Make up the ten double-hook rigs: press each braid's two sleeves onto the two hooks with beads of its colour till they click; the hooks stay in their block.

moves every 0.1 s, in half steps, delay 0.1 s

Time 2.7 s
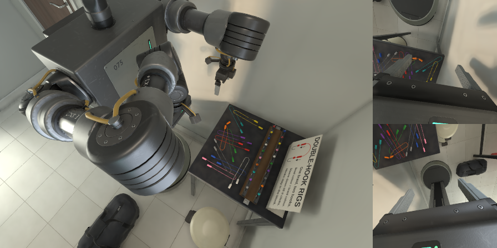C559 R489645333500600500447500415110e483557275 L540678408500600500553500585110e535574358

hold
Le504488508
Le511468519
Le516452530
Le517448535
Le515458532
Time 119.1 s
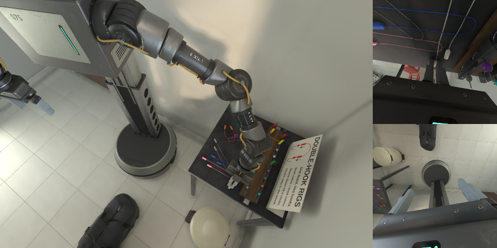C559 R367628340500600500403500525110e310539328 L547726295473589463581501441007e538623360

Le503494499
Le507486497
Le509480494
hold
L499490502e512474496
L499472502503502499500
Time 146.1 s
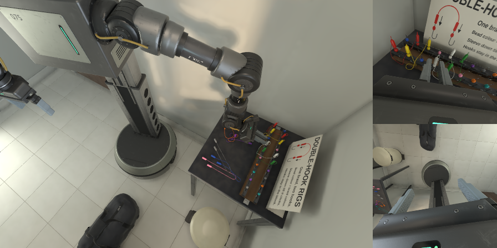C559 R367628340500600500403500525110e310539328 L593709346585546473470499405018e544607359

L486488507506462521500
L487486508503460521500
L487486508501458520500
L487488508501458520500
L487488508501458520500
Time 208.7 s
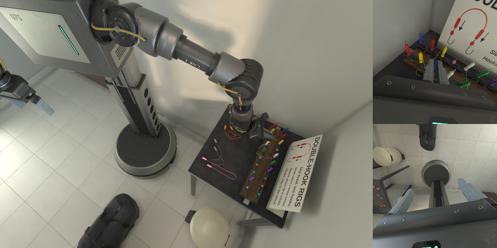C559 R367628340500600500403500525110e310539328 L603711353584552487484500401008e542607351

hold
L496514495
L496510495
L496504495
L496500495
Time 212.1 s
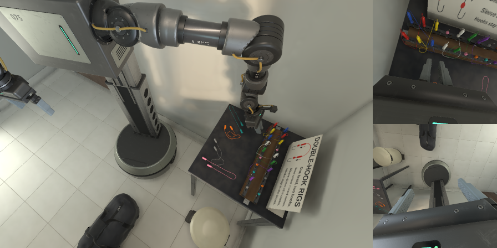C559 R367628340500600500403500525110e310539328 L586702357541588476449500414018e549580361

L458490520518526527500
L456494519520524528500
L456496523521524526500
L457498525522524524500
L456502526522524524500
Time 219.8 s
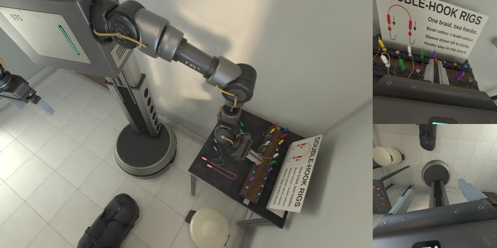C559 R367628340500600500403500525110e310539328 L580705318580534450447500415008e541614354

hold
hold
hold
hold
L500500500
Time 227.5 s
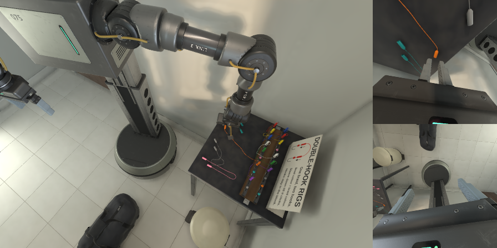C559 R367628340500600500403500525110e310539328 L549719375508594534403499524018e547591356

L500532500
L500522500
L500512500
hold
hold
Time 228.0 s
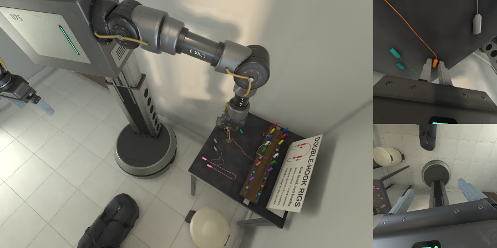C559 R367628340500600500403500525110e310539328 L549726375509594534403500524018e546598356

L500502500500500500489
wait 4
L500502500500500500497
L500500500
L502484497497498501500
L502468494494496501500
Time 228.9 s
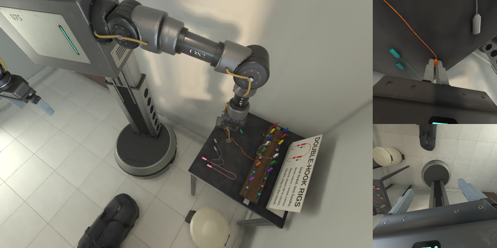C559 R367628340500600500403500525110e310539328 L549726375509594534403500524008e546598356

L502458489489486502500
L502460487481478504500
L505462482476470503500
L505466474473468504500
L506468466473468501500
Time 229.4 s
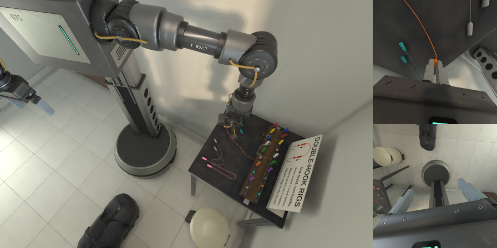C559 R367628340500600500403500525110e310539328 L549717372503597524401501512008e548587356

L507468464471468500500
L508470459472468498500
L510472456472468498500
L509476451472468496500
L511476450473468494500
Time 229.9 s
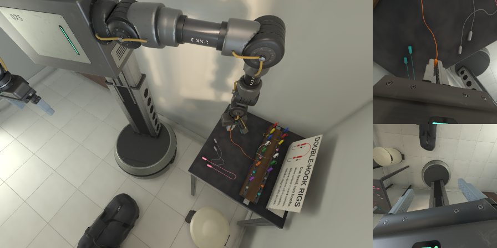C559 R367628340500600500403500525110e310539328 L551710363500600501401500484008e549578357

L512478446474468492500
L513480444472468491500
L515482441473468490500
L515482441474468488500
L515484438476468486500
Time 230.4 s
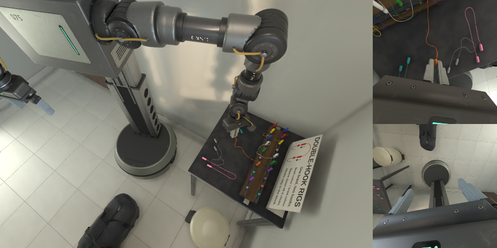C559 R367628340500600500403500525110e310539328 L554705350509598480409500458008e549574357

L515486438477468485500
L517488434477468485500
L518490433478466483500
L519492436479468481500
L519492436480468480500
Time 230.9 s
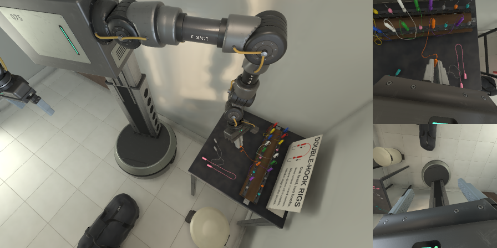C559 R367628340500600500403500525110e310539328 L558702335528590467424500435008e549575357

L520494437481468478500
L523494436483466479500
L522498438484468477500
L524498439487468477500
L523500443487468477500
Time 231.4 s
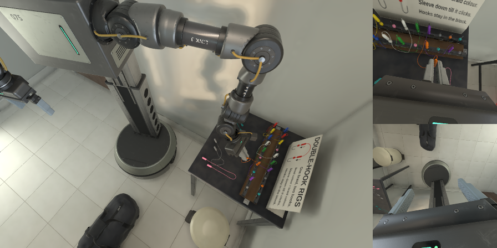C559 R367628340500600500403500525110e310539328 L564700319553577465444500417008e548583355

L525500444488466475500
L524502446489466473500e476574460
L525502447492468473500
L526502450492468473500
L527506456494466472500
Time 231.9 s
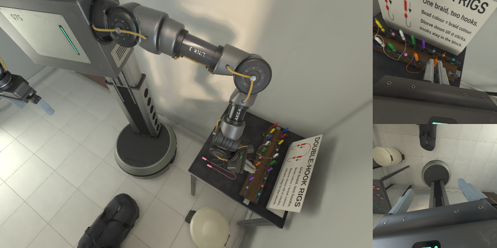C559 R367627340500600500403500525110e310539328 L570701306575561475468500405008e543599348

L527508463496466473500
L528508466497466472500
L528510473499468473500
L526510479499472476500
L527510484501480484500
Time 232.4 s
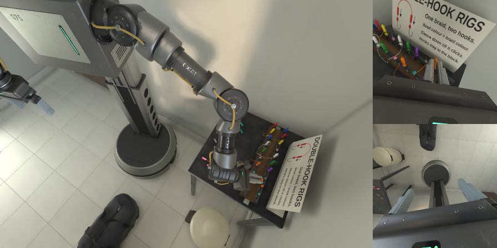C559 R367628340500600500403500525110e310539328 L576702296591542495495500400008e530620336

L528510487501490491500
L520506492
hold
L500502500500500500500
hold
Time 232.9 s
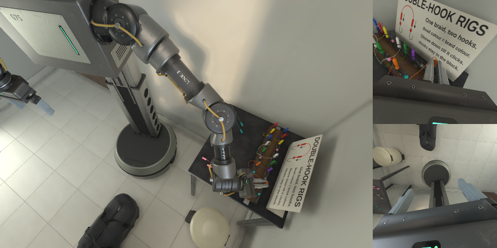C559 R367628340500600500403500525110e310539328 L582704293594534504504500400008e523626331

hold
hold
hold
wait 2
L500502500
L500506500
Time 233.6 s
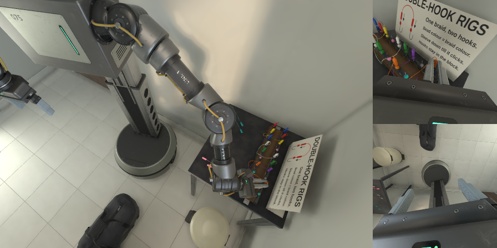C559 R367628340500600500403500525110e310539328 L581704293594534504504500400008e522626331

L500510500
L502512501
L500512500
L499512502
L498512499
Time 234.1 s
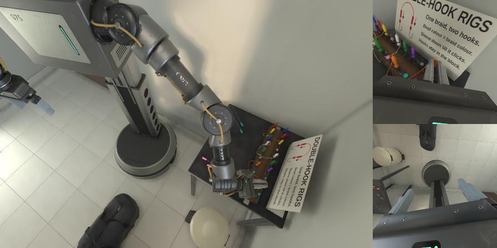C559 R367628340500600500403500525110e310539328 L582707293594534504504501400008e521627331

L500514500
L500512500
L499512502
L499514502
L498518499
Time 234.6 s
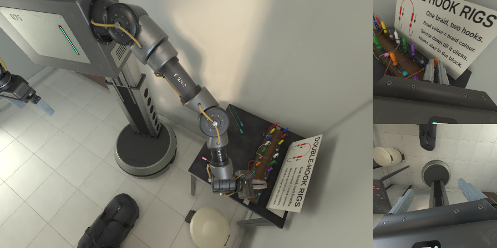C559 R367628340500600500403500525110e310539328 L582709293594534504504500400008e519630330

L498518499
L498520499
L498520499
L498516499
hold
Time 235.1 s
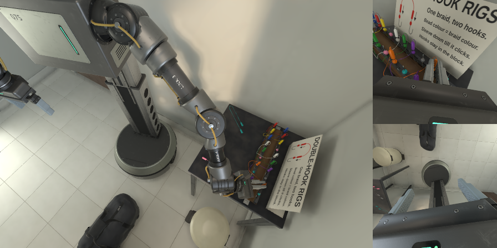C559 R367628340500600500403500525110e310539328 L582711293594533505505500400008e516632329

L497510498
L497506498
L498500496
L497498498
L498498499
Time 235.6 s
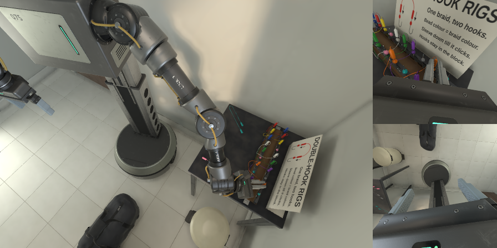C559 R367628340500600500403500525110e310539328 L582711293594533504504501400008e517632330

hold
hold
L498500499500500500510
hold
hold
